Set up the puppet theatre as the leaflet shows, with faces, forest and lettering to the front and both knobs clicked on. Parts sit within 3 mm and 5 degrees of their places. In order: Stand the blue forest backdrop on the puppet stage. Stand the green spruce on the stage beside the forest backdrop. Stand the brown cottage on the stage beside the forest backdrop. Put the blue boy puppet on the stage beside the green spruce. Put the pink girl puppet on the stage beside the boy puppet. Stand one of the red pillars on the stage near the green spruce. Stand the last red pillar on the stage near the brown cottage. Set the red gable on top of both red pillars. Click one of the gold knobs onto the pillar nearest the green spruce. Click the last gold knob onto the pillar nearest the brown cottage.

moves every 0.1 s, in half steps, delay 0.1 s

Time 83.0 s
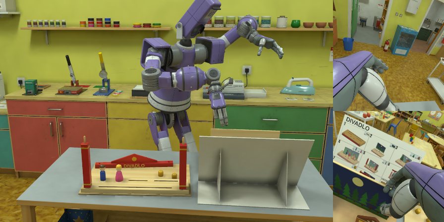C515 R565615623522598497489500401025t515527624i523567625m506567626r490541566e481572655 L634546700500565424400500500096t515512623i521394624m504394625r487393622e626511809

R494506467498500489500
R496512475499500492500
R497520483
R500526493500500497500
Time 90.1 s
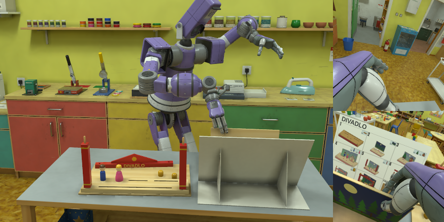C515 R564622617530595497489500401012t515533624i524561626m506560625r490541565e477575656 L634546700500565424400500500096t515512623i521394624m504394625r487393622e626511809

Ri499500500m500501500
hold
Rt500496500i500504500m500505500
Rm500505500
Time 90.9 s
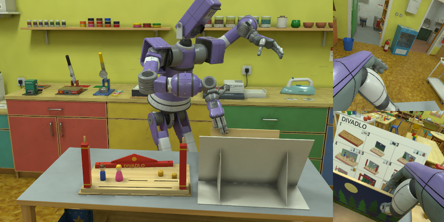C515 R564622617530595497489500401022t515529624i524565626m506565625r490541566e477575656 L634546700500565424400500500096t515512623i521394624m504394625r487393622e626511809

hold
hold
Rt500505500i500494500m500495500
hold
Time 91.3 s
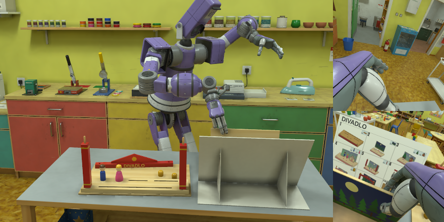C515 R564622617530595497489500401022t515528624i524565626m506565625r490541566e477575656 L634546700500565424400500500096t515512623i521394624m504394625r487393622e626511809

Rt500505500i500494500m500495500
Rt500505500i500493500m500495500
Rt500504500i500494500m500495500
Rt500504500i500493499m500495500
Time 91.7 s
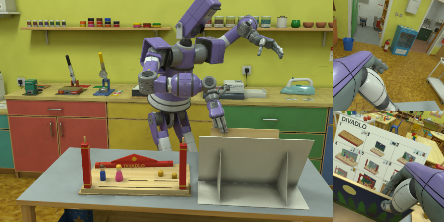C515 R564622617530595497489500401010t515534624i524559626m506560625r490541566e477575656 L634546700500565424400500500096t515512623i521394624m504394625r487393622e626511809

Rt500505500i500494499m500495500
Rt500500499i500498499m500495500
Rt500502499i499498499m500499499
Rt502518493i497491496m499494496r500500499
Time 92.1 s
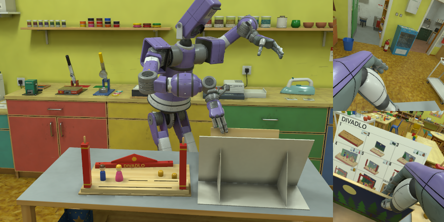C515 R564622617530595497489500401004t515535625i524554626m506554626r490541566e477575656 L634546700500565424400500500096t515512623i521394624m504394625r487393622e626511809

Rt504533485i496485493m499488492r500500497
Rt506541477i495480490m499483489
Rt502521492i498489496m499491496r500500499
Rt500498500i500501500m500500501r500500502
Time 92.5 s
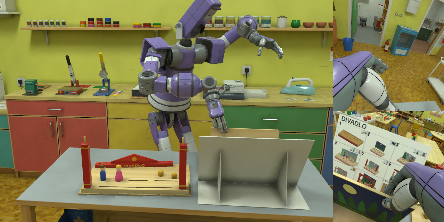C515 R564622617530595497489500401000t515538624i524553625m506553624r490541563e477576656 L634546700500565424400500500096t515512623i521394624m504394625r487393622e626511809

Rt500497500m501501500
Rt500497500i499502500m501502500
Rt500497500i500502500m500503500
Rt500497500i500503500m500503500
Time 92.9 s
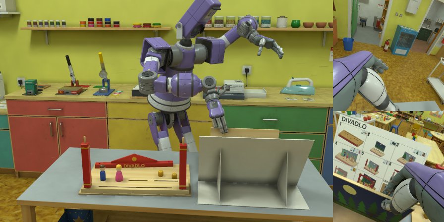C515 R564622617530595497489500401005t515535624i524555625m506555625r490541565e477575656 L634546700500565424400500500096t515512623i521394624m504394625r487393622e626511809

Ri500504500m500504500
Rt501500500i500504500
Rt500501500i500503500m500503500
hold
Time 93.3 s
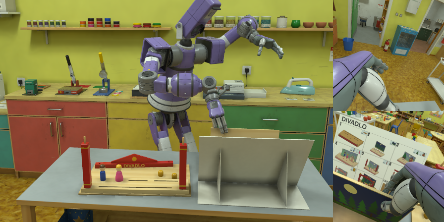C515 R564622617530595497489500401012t515532624i524559625m506559625r490541566e477575656 L634546700500565424400500500096t515512623i521394624m504394625r487393622e626511809

Ri500501500
hold
hold
hold
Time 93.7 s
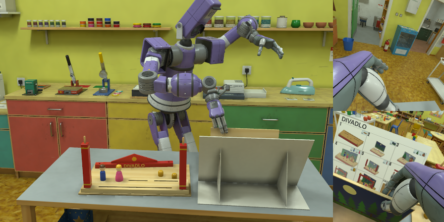C515 R564622617530595497489500401012t515533624i524560625m506561625r490541566e477575656 L634546700500565424400500500096t515512623i521394624m504394625r487393622e626511809

Rt500495500i500505500m500505500
hold
hold
hold
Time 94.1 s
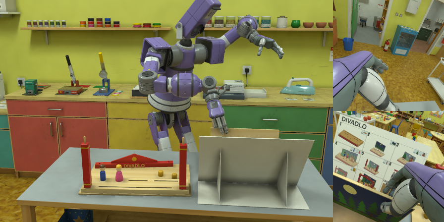C515 R564622617530595497489500401020t515529624i524565625m506565625r490541566e477575656 L634546700500565424400500500096t515512623i521394624m504394625r487393622e626511809

hold
hold
hold
hold
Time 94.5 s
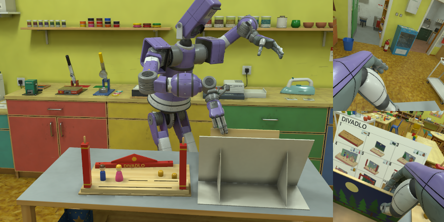C515 R564622617530595497489500401022t515528624i524565625m506565625r490541566e477575656 L634546700500565424400500500096t515512623i521394624m504394625r487393622e626511809

hold
Rt500502500i500498500m500499500
Rt500505500i500495500m500496500
Ri500495500
Rt500504500i500495500m500496500
Rt500504500i500495500m500496500
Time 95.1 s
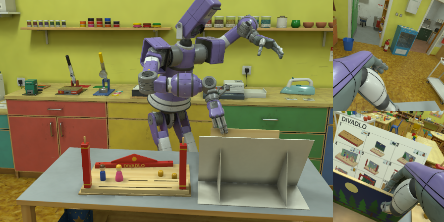C515 R564622617530595497489500401015t515532624i524562626m506563625r490541566e477575656 L634546700500565424400500500096t515512623i521394624m504394625r487393622e626511809

Rt500504500i500495500m500496500
Rt500504500i500494500m500495500
Rt500504500i500494500m500495500
Rt500504500i500494499m500495500
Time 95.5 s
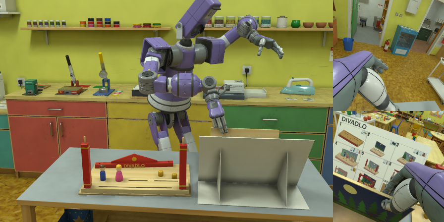C515 R564622617530595497489500401006t515536624i524556626m506558625r490541566e477575656 L634546700500565424400500500096t515512623i521394624m504394625r487393622e626511809

Rt500499500i500499499m500495500
Rt500505498i499496498m500499499
Rt502522492i497489496m499493496r500500499
Rt505536482i495482492m499487491r500500497
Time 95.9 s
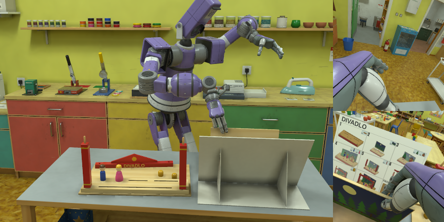C515 R564622617530595497489500401003t515535625i524554625m506554626r490541566e477575656 L634546700500565424400500500096t515512623i521394624m504394625r487393622e626511809

Rt506541477i494479490m499482489
Rt505535482i494481491m498485491
Rt501515495i496492497m497493497r500500501
Rt500499500i499501500m500501500r500500502
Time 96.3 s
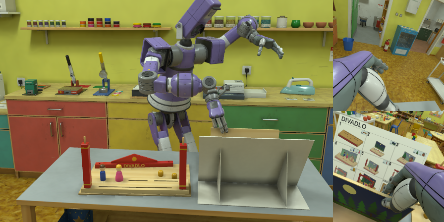C515 R564622617530595497489500401000t516538624i526553626m507553624r490541563e477576656 L634546700500565424400500500096t515512623i521394624m504394625r487393622e626511809

Rt500498500i499502500m500502500
Rt500498500i500502500m500503500
Rt500498500i500502500m500503500
Rt500496500i500505500m500504500
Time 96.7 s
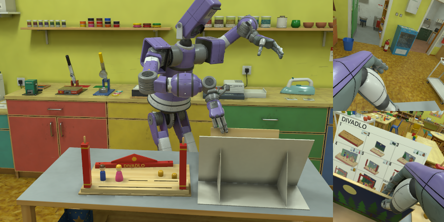C515 R564622617530595497489500401004t515535625i524555626m507555625r490541565e477575656 L634546700500565424400500500096t515512623i521394624m504394625r487393622e626511809

Ri500506500r500500501
Rt500499500m500503501
Ri499502500
hold
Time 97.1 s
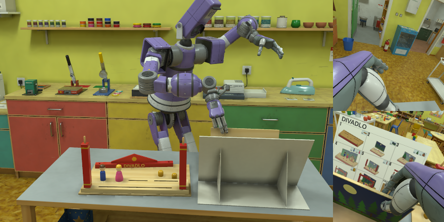C515 R564622617530595497489500401013t515532625i524561626m507560625r490541565e477575656 L634546700500565424400500500096t515512623i521394624m504394625r487393622e626511809

hold
hold
hold
Rt500499500m500501500
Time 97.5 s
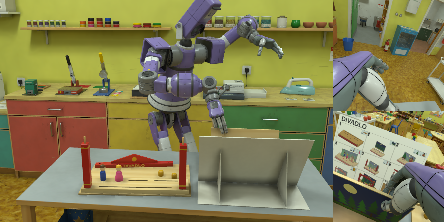C515 R564622617530595497489500401013t515533625i523561626m506561626r490541566e477575656 L634546700500565424400500500096t515512623i521394624m504394625r487393622e626511809

Rt500495500i500504500m500505500
hold
hold
Rt500499500
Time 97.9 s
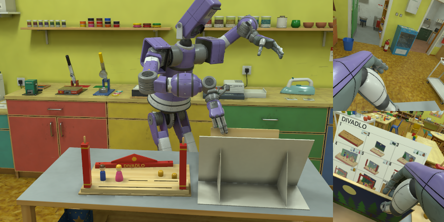C515 R564622617530595497489500401017t515530625i523563626m506563626r490541566e477575656 L634546700500565424400500500096t515512623i521394624m504394625r487393622e626511809

hold
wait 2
Rt500506500i500494500m500495500
Rm500494500
Rt500506500i500493500m500494500
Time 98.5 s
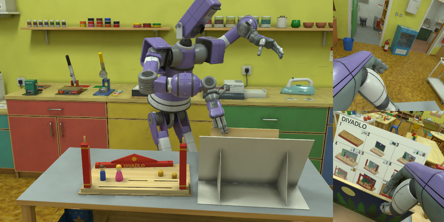C515 R564622617530595497489500401017t515531625i523562626m507563626r490541566e477575656 L634546700500565424400500500096t515512623i521394624m504394625r487393622e626511809

Rt500505500i500493500m500494500
Rt500505500i500493500m500494500
Rt500505499i500493499m500494499
Rt500502499i500497499m500494499
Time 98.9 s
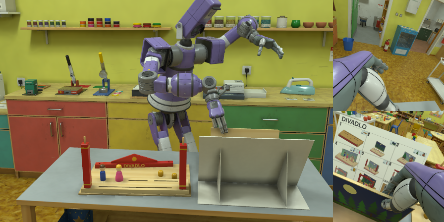C515 R564622617530595497489500401005t515536625i524556626m507557626r490541566e477575656 L634546700500565424400500500096t515512623i521394624m504394625r487393622e626511809

Rt501514495i498492497m499494497
Rt503529487i496486493m499489493r500500497
Rt506541477i495479490m498483489
Rt503526489i497487495m499489494r500500499
Rt501503499i500498500m499498500r500500502
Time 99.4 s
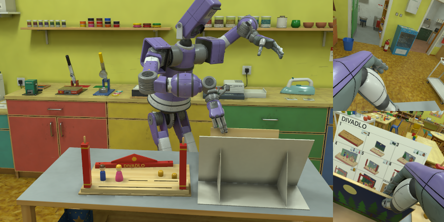C515 R564622617530595497489500401000t515538624i523553626m507553625r490541564e477576656 L634546700500565424400500500096t515512623i521394624m504394625r487393622e626511809

Rt500497501i501501500m500501501
Rt500497500i501502499m500502500
Rt500497500i501503500m500502500
Rt500497500i500503500m500503500
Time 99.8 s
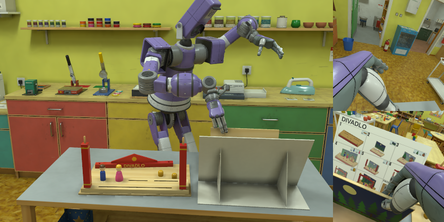C515 R564622617530595497489500401004t515535625i523554626m507555626r490541565e477575656 L634546700500565424400500500096t515512623i521394624m504394625r487393622e626511809

Rt500496500i500505500m500505500
Rt500499500i500505500m500505500
hold
Rr500499501
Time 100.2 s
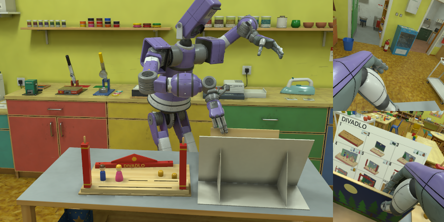C515 R564622617530595497489500401013t514532625i524560626m507560625r490541565e477575656 L634546700500565424400500500096t515512623i521394624m504394625r487393622e626511809

hold
hold
Ri500499500
hold
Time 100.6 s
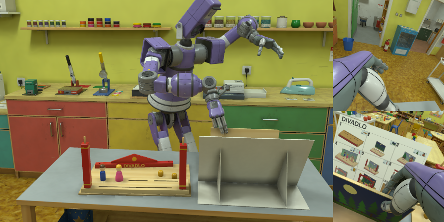C515 R564622617530595497489500401014t515532624i524561626m506561626r490540566e477575656 L634546700500565424400500500096t515512623i521394624m504394625r487393622e626511809

Rt500497500i500503500m500504500
Rt500496500i500505500
hold
Rm500502500
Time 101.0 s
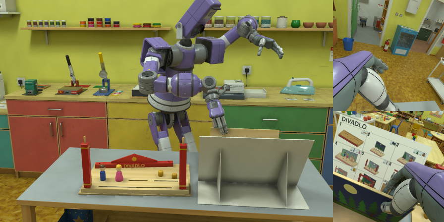C515 R564622617530595497489500401018t514530625i524563626m506564626r490540566e477575656 L634546700500565424400500500096t515512623i521394624m504394625r487393622e626511809

hold
hold
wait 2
Rt501505500i500493500m500495500
Rt501506500m500494500
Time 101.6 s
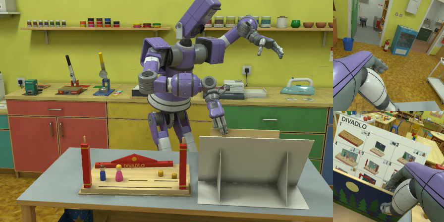C515 R564622617530595497489500401022t514529624i524565626m507566626r490540566e477575656 L634546700500565424400500500096t515512623i521394624m504394625r487393622e626511809

Ri500492499m500494500
Rt500505500i500492499m500494500
Rt500504500i500493500m500494500
Rt500504500i500495500m500494500
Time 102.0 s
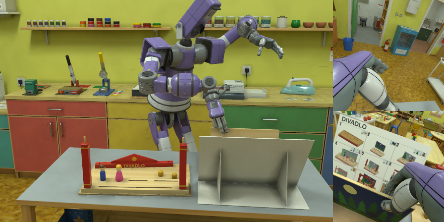C515 R564622617530595497489500401006t515535625i524556626m507558626r490540566e477575656 L634546700500565424400500500096t515512623i521394624m504394625r487393622e626511809

Rt500500499i499499500m500494500
Rt501512496i498493497m499495497r500500499
Rt503528488i496486494m499489493r500500497
Rt505541478i495480490m498483488
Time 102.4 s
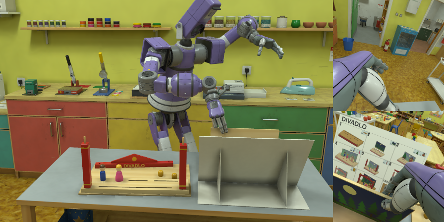C515 R564622617530595497489500401002t515536624i524553626m506553626r490540566e477575656 L634546700500565424400500500096t515512623i521394624m504394625r487393622e626511809

Rt503525489i497488495m499489494r500500499
Rt500502499i500498499m499498500r500500502
Rt500497500i500501500m500501501
Rt500496500i500502500m500502500
Rt500497500i500503500m500503500
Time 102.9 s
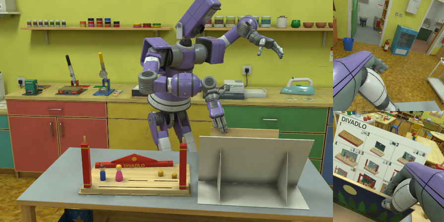C515 R564622617530595497489500401002t515536624i523553626m506554626r490540565e477575656 L634546700500565424400500500096t515512623i521394624m504394625r487393622e626511809

Rt500497500i500503500m500503500
Rt500497500i500506500m500505500
Rt500499500m500505500
Rt500501500
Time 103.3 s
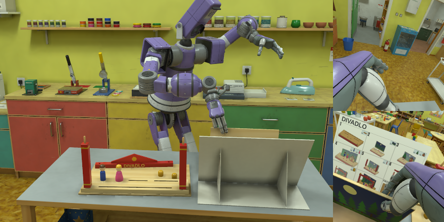C515 R564622617530595497489500401010t515532624i524557626m506557626r490540566e477575656 L634546700500565424400500500096t515512623i521394624m504394625r487393622e626511809

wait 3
Rm500499500
hold
Rt500496500i500504500m500504500
Rt500495500
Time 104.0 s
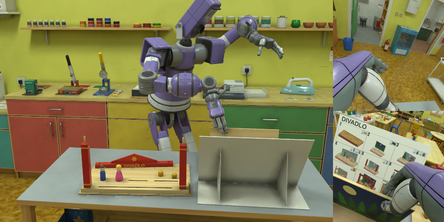C515 R564622617530595497489500401013t515533624i523561626m506561626r490540566e477575656 L634546700500565424400500500096t515512623i521394624m504394625r487393622e626511809

Rt500496500i500504500
hold
hold
hold
